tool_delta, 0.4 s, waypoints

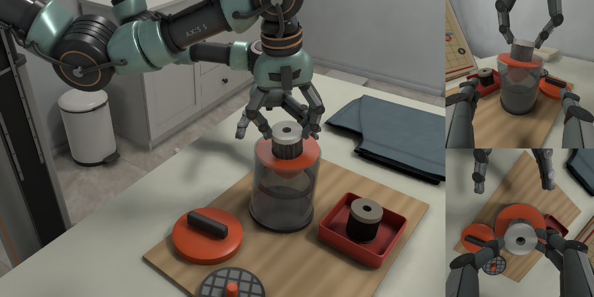R 107 372 593, 13 99 6, 99 -13 3, 44, tips 0 -30 145, 12 31 146, -12 30 146. L 109 440 693, 5 25 -97, -100 0 -5, 126, tips 0 75 146, 12 -74 147, -12 -74 147. Base. Camera 1372, 0 57 82, 100 0 0

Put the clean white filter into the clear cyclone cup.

R500500514505498500485t500530489i500473492m500474491 L479500514500500500500t500500500i500500500m500500500 B500500500
